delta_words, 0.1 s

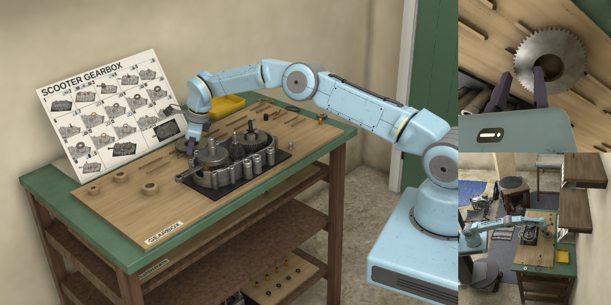R -178 807 1473, -29 96 0, 4 1 100, 39. Camera 847, -4 50 87, 100 8 0

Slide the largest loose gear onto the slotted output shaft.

R right 1 up 18 away 1 tipright 2 open 5
